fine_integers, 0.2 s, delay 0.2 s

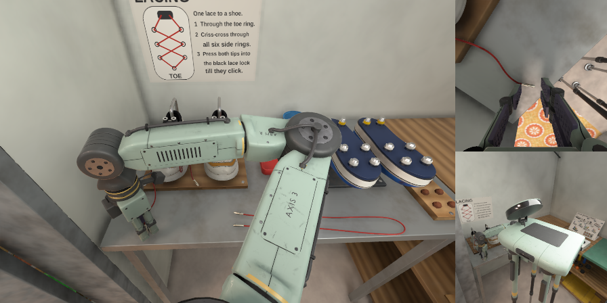R 551 102 35, 0 0 -100, -90 -44 0, 36. Base. Head -17 41. Camera 236 -25 517, 72 -22 -66, -29 -96 0
55131,10171,3530,-26674,16569,1,3604,0,0,0,-2986,7216

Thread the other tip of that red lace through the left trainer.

55983,9961,3544,-19174,24884,-14,3606,-8,2,0,-2981,7214
